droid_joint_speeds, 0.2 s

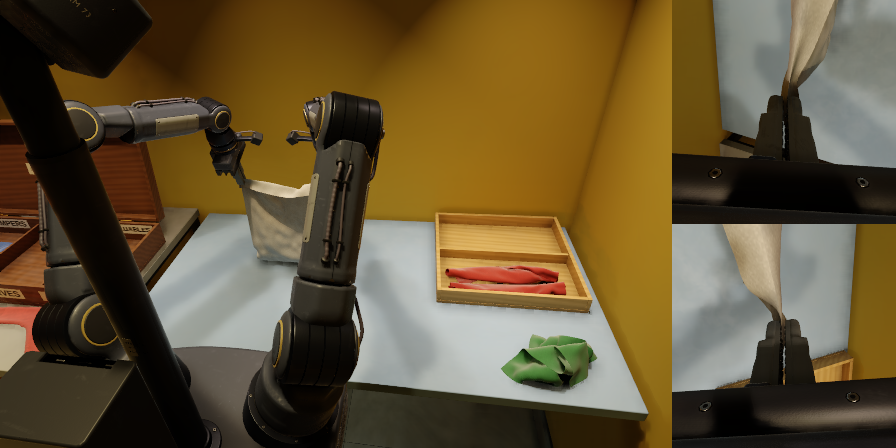R joints -16 38 -3 73 -26 56 -66, 620 -136 1094, 34 0 -94, 94 -1 34, 2. L joints -9 39 12 73 -38 59 -60, 622 125 1095, 35 0 -94, -94 1 -35, 2. Torso joints 564. Base. Camera -360 -339 1634, 81 17 -56, 16 -98 -7

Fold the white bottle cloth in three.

[-0.04, -0.17, -0.06, 0.57, -0.10, -0.37, 0.20, 1.00, 0.01, -0.17, -0.07, 0.58, -0.09, -0.36, 0.24, 1.00, 0.000, 0.000, 0.000, 0.00]
